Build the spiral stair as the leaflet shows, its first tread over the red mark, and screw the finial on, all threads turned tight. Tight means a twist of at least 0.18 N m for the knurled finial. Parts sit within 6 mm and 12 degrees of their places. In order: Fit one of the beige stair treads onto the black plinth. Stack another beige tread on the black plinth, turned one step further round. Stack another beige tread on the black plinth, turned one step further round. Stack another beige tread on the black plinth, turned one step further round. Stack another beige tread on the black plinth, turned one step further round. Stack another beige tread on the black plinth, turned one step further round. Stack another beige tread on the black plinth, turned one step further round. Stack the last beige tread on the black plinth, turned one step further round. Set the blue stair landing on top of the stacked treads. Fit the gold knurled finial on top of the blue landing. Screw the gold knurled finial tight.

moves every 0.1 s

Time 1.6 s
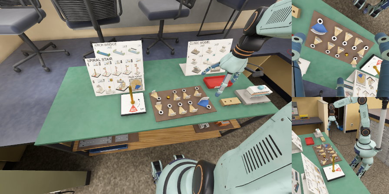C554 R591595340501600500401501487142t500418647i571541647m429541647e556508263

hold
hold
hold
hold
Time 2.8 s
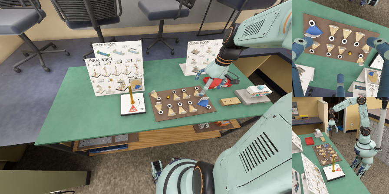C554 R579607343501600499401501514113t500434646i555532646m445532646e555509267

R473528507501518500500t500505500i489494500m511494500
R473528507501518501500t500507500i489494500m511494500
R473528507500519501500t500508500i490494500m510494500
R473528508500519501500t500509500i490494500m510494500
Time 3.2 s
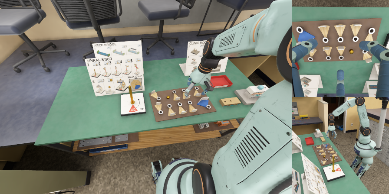C554 R567620346501600499409501541088t500442646i542525647m457525647e554511272

R472528508500519500500t500509500i490494500m510494500
R472528507500519500500t500509500i490494500m510494500
R472527507501519501500t500508500i490494500m510494500
R472528507501520501500t500512500i490494500m510494500
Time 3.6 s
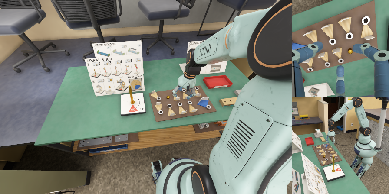C554 R555632350501600500425501566062t500454646i530518647m470518647e552515281

R472528507500520500500t500512500i490494500m510494500
R472527508500519500500t500512500i496497500m504497500
R472527508501518501500t500512500i496498500m504498500
R472528508501519501500t500502500i496498499m504498499
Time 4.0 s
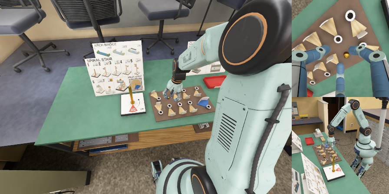C554 R542645353501600500447501585040t500469647i523513647m477513647e547520290

R472528508500520501500t500508497i485492494m515492494
R472527507500519501500t500503499i497498499m503498499
R475524507501517500500t500512497i490494496m510494496
R478522506501515500500t500500502i507504503m493504503
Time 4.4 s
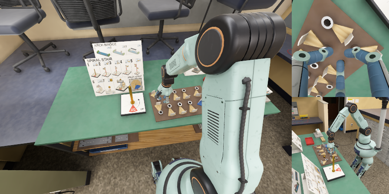C554 R531656357501600500472500596020t500477644i514508643m486508643e541527299

R483518504500512501500t500501500i501500500m499500500
R488512503500509501500t500497502i508505503m492505503
R494506502
hold
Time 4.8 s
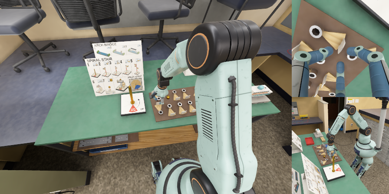C554 R526661358500600500483500599034t500474646i521512646m479512646e538531303

hold
Rm499500500
R500502500t500505500i496497500m504497500
R498511501
R496521502500499500500t500505500i496497500m504498500
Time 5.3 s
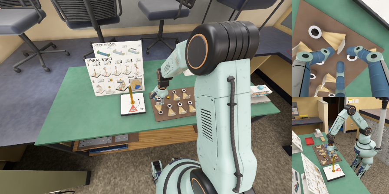C554 R526663358500600500483500598028t500478647i519511647m481511647e538533304

R496526502t500505500i496498500m504498500
R498523501t500505500i496498500m504498500
R500514500t500505500i495498500m504498500
Rt500505500i495497500m504497500
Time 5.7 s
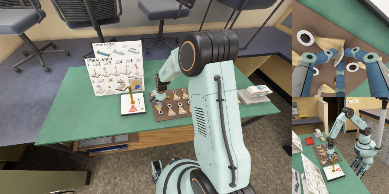C554 R525672359500600500482500598018t500484647i515509647m485509647e536538309

Rt500505500i495497500m504497500
Rt500505500i495497500m505497500
Rt500505500i495497500m505498500
Rt500505500i495497500m505497500
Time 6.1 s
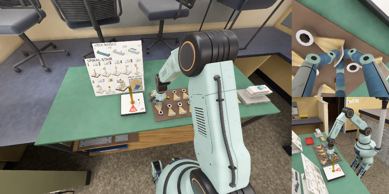C554 R525672359500600500482500598006t500490647i509506647m490506647e536538309

Rt500504498i494496497m506496497
Rt500514491i483489487m516490488
Rt500522485i474484477m525484478
R500497500t500525483i474483476m527483476
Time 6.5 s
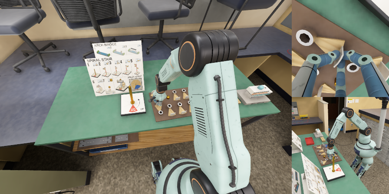C554 R525672359500600500482500598000t500491646i505505645m494505645e536538309

R500484500t500524484i474483476m525484478
R499469500500498500500t500523484
R493456497500487500500
R486450495500474500500m525484478
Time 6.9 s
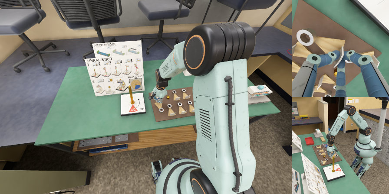C554 R524660358500600500474500596000t500492646i505505645m495505645e537531302

R480455493500462500500t500523485
R476465491500455500500
R474469491500451500500
R474470491500451500500
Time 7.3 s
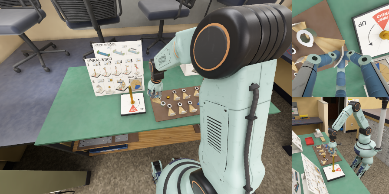C554 R514642355500600501420499561000t500492646i505505645m495505645e536523292

R473470490500451500500
R473469490500450500500
R474469491500450500500
R474470491500451500500
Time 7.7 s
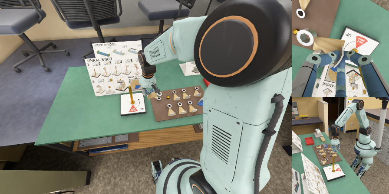C554 R502628350500600501401500489000t500492646i505505645m495505645e534518284

R474471491500451500500
R474471491500450500500
R474473490500451500500
R474475490500450500500
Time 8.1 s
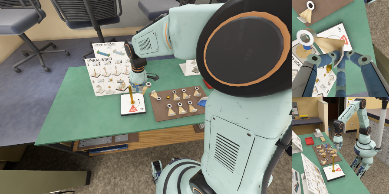C554 R490616346500600501436500423000t500492646i505505645m495505645e533516279

R474481491500451500500
R475487491500453500500
R479492492500460500500
R485496495500472500500
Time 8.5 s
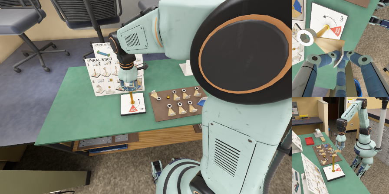C554 R480609342500600500499500400000t500492646i505505645m495505645e530516277

R492498498500485500500
hold
hold
R501500500500500501500
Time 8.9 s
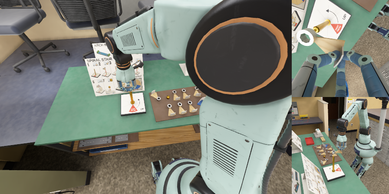C554 R478609342500600500513500401000t500492646i505505645m495505645e529516278

hold
hold
R500511500501500499500
R500521501501500498500
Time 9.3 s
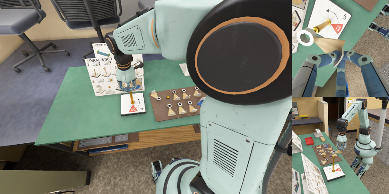C554 R478611342500600501513501401000t500492646i505505645m495505645e528517278

R500520501
R500515500501500499500
R501513500
R500511500
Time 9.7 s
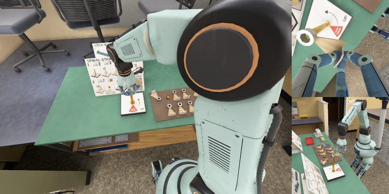C554 R478618342502600502513501401000t500492646i505505645m495505645e526518280

R500510500
R500511500
R500512501499500500500
R500514502498500500500
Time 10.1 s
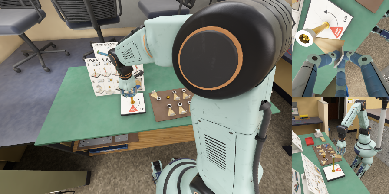C554 R478623342502600501513501401000t500492646i505505645m495505645e525520282

R500519502
R500525502
R499527502
R499527501
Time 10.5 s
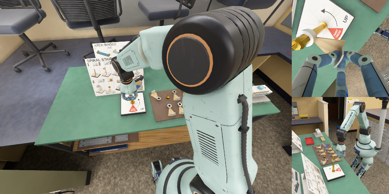C554 R478634343502600500513499401000t500493645i505505645m495505645e522523286

R500527501t500522485
R500528501
R500527501
R500527501
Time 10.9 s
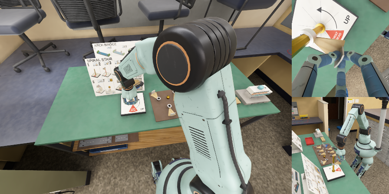C554 R478646343502600500513499401000t500493645i505505645m495505645e519528291

R500527501
R500528501500500500500
R500527501
R500526501
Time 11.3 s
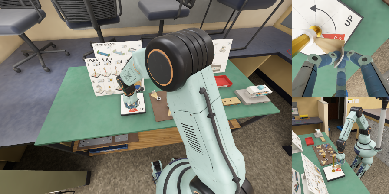C554 R478658343502600499513499401000t500493645i505505645m495505645e515533296

R500521500502500500500
R500515500503500501500
R500507500
hold
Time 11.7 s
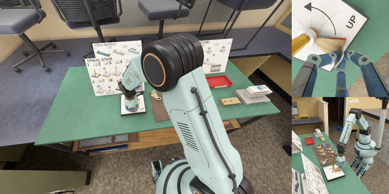C554 R478665343501600502514502401000t500493645i505505645m495505645e513536298

R500500500
hold
Rt500517489i480486483m520487484
Rt500506497i492495496m507495496
Rt500499500i501500500m499500500
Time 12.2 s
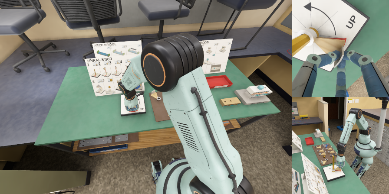C554 R478665342501600502514502401000t500492646i506505646m495505645e513536298

R501500499t500497500i502501500m497502500
R501498498t500496499i504502499m496502499
R500485498t500484500i513507500m487506501
R502471498500503500500i514506501m487506501
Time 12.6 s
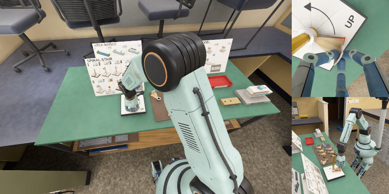C554 R478662342501600502513502401013t500484646i511508645m489509645e514534296

R514470496500517500500
R527477494500534500500t500497501m495502501
R533487494500544500500
R536494494500548501500t500501500m498500501
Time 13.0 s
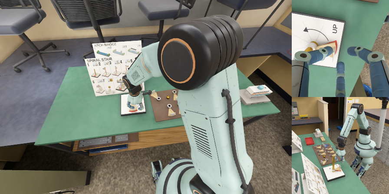C554 R488652340502600502469503405035t500474647i521513647m479513646e522526290

R536498495500550501500i501500500m499500500
R535499496500550500500
R532500499500549500500
R531500501500549500500
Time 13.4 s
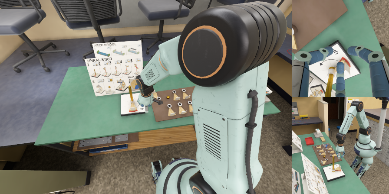C554 R503651338501600502412502452035t500475647i522513647m478513646e530522288

R531500501500550500500
R530500501500549501500
R530500501500550501500
R530500502500550500500
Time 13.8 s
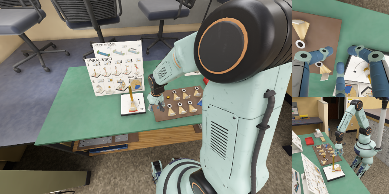C554 R517651338501600501404500526035t500475647i522513647m478513646e536520288

R530500502500550500500
R529500502500549500500
R529500501500549500500
R530501501500549500500
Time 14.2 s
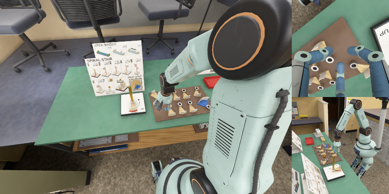C554 R530651339501600501449500586035t500475647i522513647m478513646e542519287

R530502502500549500500
R529503502500549500500
R529504502500549500500
R530505502501549500500
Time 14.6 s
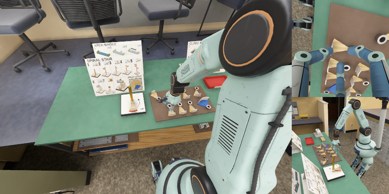C554 R543652340500600500522500598035t500475647i522513647m478513646e547519288

R531505501501550500500
R530505501500550500500
R529505502500550500500
R530505502500550500500
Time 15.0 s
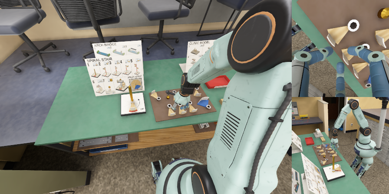C554 R557655340500600501584499554035t500475647i522513647m478513646e552520291

R530505502500549500500
R529505502500549500500
R529505502500549500500
R530505502500549500500
